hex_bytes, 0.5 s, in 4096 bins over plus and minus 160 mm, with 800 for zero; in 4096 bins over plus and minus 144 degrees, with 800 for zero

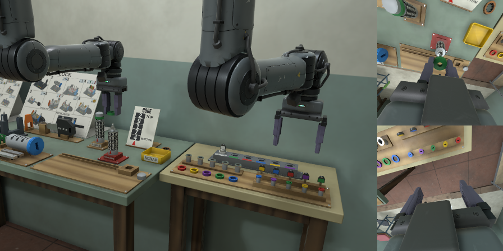R 300 251 754, 0 100 0, 90 0 -43, 94. L -259 258 1047, 0 100 0, 95 0 -30, 32. Base. Camera 1244, 1 27 96, 100 -5 0

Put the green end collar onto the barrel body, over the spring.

8008008008008008000007F98098CF80A800800FE4800800800
